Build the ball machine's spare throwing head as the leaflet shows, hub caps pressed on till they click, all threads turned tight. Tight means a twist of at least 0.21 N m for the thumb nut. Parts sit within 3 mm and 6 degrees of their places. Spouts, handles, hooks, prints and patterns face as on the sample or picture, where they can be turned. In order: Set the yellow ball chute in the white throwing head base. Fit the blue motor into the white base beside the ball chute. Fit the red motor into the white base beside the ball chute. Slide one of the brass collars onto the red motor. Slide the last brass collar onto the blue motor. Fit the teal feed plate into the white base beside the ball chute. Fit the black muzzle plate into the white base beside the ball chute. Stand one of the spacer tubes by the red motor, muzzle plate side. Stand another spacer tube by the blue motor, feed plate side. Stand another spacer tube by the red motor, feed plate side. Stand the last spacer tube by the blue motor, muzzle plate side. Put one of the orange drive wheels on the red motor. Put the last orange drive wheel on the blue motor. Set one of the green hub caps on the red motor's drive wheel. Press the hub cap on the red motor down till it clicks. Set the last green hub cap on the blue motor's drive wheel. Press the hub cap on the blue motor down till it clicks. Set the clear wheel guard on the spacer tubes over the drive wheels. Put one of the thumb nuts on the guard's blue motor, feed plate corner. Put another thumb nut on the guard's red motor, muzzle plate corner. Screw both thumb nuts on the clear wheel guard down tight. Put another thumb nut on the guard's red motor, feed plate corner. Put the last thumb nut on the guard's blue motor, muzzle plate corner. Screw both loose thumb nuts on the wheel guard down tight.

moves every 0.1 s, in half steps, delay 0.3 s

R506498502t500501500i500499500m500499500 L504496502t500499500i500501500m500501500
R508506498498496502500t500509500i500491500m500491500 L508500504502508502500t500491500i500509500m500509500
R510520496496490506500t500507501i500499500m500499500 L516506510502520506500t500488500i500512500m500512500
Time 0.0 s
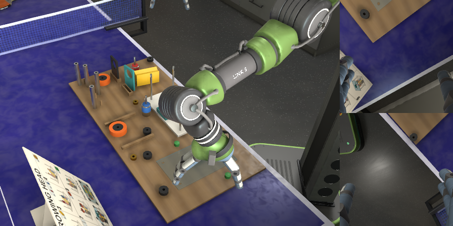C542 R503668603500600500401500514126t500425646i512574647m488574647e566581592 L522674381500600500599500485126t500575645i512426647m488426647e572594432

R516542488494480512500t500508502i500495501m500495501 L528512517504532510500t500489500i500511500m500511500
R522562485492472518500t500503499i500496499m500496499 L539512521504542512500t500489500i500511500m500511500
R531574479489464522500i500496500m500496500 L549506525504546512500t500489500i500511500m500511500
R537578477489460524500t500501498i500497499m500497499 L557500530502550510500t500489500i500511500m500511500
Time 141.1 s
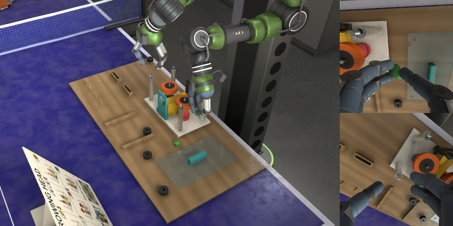C542 R482684519501600500595499469040t500472645i512529646m488529646e523637596 L524696472497600504541505409008t500513645i512488646m488487646e598637519

R439502522497478503500i500501500m500501500 L485526540
R466500513i500501500m500501500 L494522516
hold
hold
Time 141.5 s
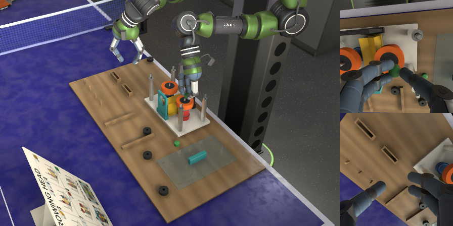C542 R465684525501600500599499489034t500475645i512526646m488526646e522637599 L517693487496600506537507408008t500513645i512488646m488487646e597637516

hold
hold
hold
hold
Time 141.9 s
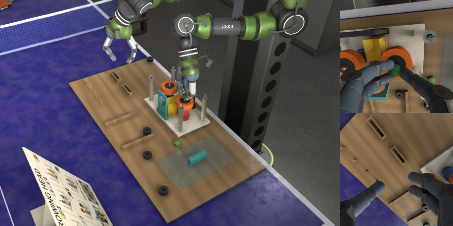C542 R458684527500600500600500496037t500473645i512527646m488527646e522637599 L516696490496600507537508407008t500513645i512488646m488487646e597637516

hold
R504500501
L502500501
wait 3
L500500503497500497500
L502502504494500495500
L500504506494500495500
L502506504
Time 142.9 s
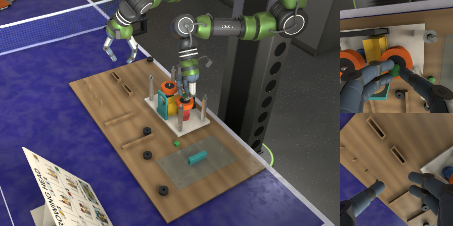C542 R459684527500600500600500496037t500473645i512527646m488527646e522637600 L516697490496600507537509407008t500513645i512488646m488487646e597637516

L502508501
L502508501
L502508501
L502504501
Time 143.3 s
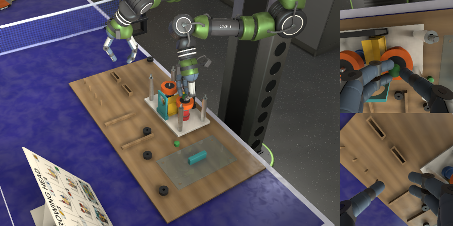C542 R459684527500600500600500496037t500473645i512527646m488527646e522637600 L516697491498600505537505407008t500513645i512488646m488487646e596637515

hold
hold
hold
hold
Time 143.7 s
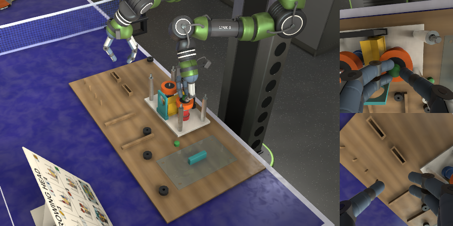C542 R459684527500600500600500496037t500473645i512527646m488527646e522637600 L516699491498600505537505407008t500513645i512488646m488487646e595637515

hold
L503500500
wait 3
L503500503494500498500
L502502504490500497500t500492497i500507497m500507497
Lt500497499i500502499m500502499
L500504503t500501500i500499500m500499500
Lt500502500i500498500m500498500
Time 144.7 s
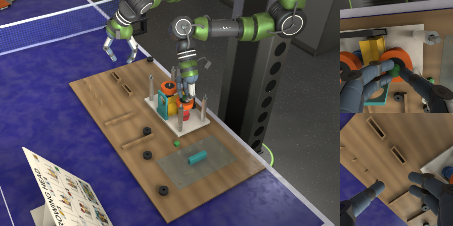C542 R459684527500600500600500496037t500473645i512527646m488527646e522637600 L516699490499600504537505407008t500513645i512488646m488487646e596637515

L502500501t500503500i500497500m500497500
L502492501t500503500i500497500m500497500
L502482501i500497500
L498476509t500502500
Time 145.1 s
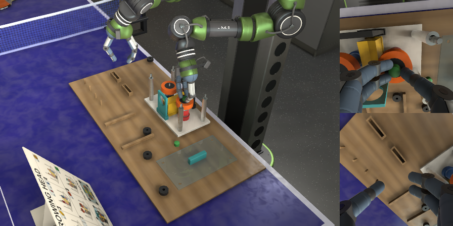C542 R459684527500600500600500496037t500473645i512527646m488527646e522637600 L516699491500600500537500407012t500515645i512486646m488485646e595637515

L496474517t500502500
L492482528i500499500
L490492531m500499500
L491504526t500501500
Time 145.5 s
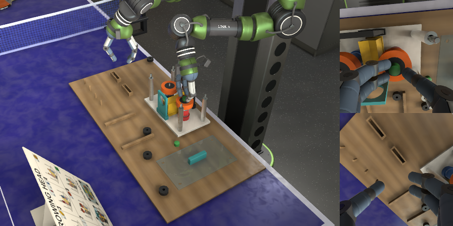C542 R459684527500600500600500496037t500473645i512527646m488527646e522637600 L516697491500600500537500407018t500518645i512483646m488483646e595637515

L494514516
L498522509i500499500
L500528503
L502528504
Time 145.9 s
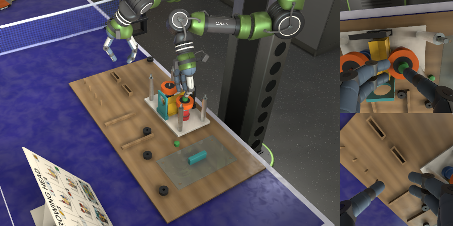C542 R459684527500600500600500496037t500473645i512527646m488527646e522637600 L514696495500600500537500407020t500519645i512482646m488482646e594637514

R500500500 L502526504t500500501
Lt500500502
L502522504
L502506504t500500503
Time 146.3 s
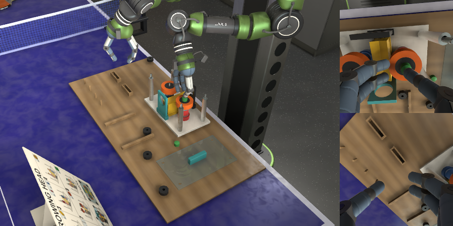C542 R459684527500600499600500496037t500473645i512527646m488527646e522637600 L514697495500600499537499407021t500519644i512481646m488482646e593637514

L503490500
L508486491t500500503
L511488478
L515498473
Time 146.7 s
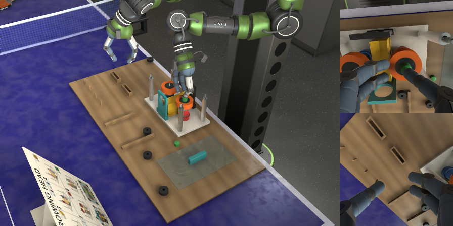C542 R459684527500600499600500496037t500473645i512527646m488527646e522637599 L514697496500600498537498407021t500520644i512481646m488482646e593637514

L515510473t500500498
L511520481t500500498
L506524490t500494498i500503500m500503500
L503520497i500504500m500504500
